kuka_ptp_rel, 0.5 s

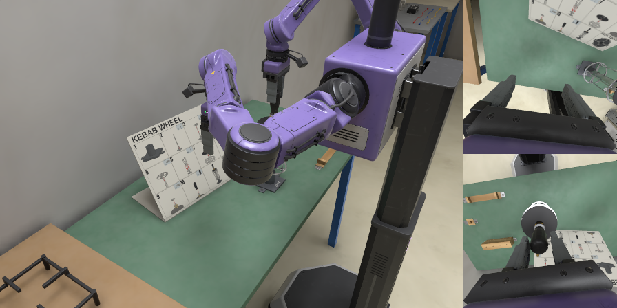R joints 145 11 59 118 -22 -69 92, 333 9 354, 0 1 -100, -7 100 1, 42. L joints 135 88 54 138 -42 -117 -91, 345 300 327, 0 0 -100, 0 -100 0, 94. Torso joints 812. Base. Camera -180 1020 865, 47 -69 -55, -83 -56 0

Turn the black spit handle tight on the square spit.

R: PTP_REL {A1 -13.23, A2 5.48, A3 10.02, A4 -0.03, A5 -8.33, A6 -11.96, A7 -45.30}
